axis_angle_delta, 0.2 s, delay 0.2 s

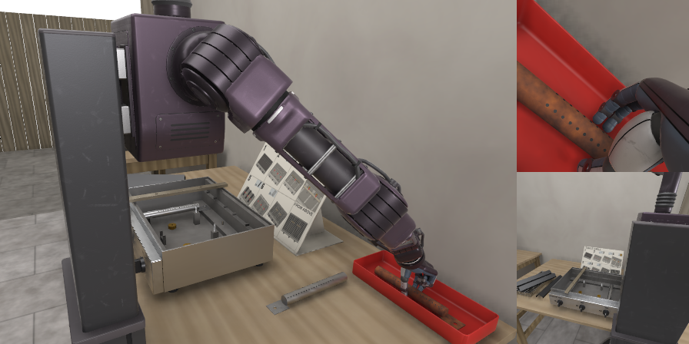R 578 -185 -4, -1 0 -100, 100 -1 -1, 37, tips 12 14 105, 20 63 105, 6 64 105, -8 35 49, -18 34 44. Base. Camera -153 -632 537, 49 81 -31, 86 -51 3

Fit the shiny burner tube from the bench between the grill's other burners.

position: 0.0 0.0 0.3; gripper: 3.8; thumb: 0.0 0.0 0.0; index: 0.0 0.2 0.0; middle: 0.0 0.1 0.0; ring: 0.0 -0.1 0.5; little: 0.0 -0.2 0.5
base: 0.0 0.0 0.0
